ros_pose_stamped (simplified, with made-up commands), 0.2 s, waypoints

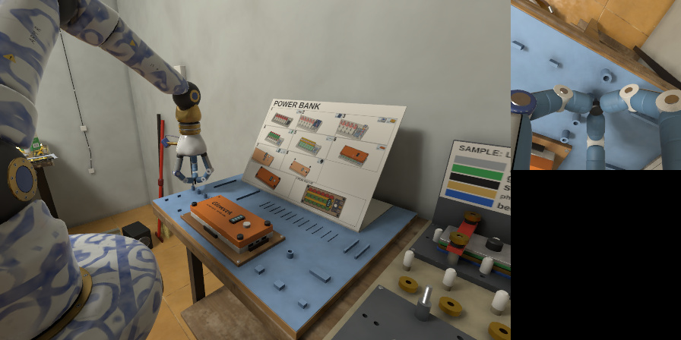R 396 343 902, 0 0 -100, 98 17 0, 10, tips 0 -12 132, 11 7 132, -11 6 133. Base. Camera 197 -349 1184, 48 81 -33, 86 -51 -1
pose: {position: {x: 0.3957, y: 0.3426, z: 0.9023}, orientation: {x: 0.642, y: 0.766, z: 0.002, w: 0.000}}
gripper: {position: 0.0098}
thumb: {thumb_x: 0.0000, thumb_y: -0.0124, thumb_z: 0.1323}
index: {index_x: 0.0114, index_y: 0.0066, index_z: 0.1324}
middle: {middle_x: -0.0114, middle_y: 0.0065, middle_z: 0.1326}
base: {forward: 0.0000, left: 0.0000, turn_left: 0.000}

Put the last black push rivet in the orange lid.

pose: {position: {x: 0.4045, y: 0.2861, z: 0.9152}, orientation: {x: 0.643, y: 0.766, z: -0.001, w: 0.003}}
gripper: {position: 0.0000}
thumb: {thumb_x: 0.0000, thumb_y: -0.0104, thumb_z: 0.1309}
index: {index_x: 0.0092, index_y: 0.0055, index_z: 0.1309}
middle: {middle_x: -0.0100, middle_y: 0.0062, middle_z: 0.1311}
base: {forward: 0.0004, left: 0.0002, turn_left: 0.000}
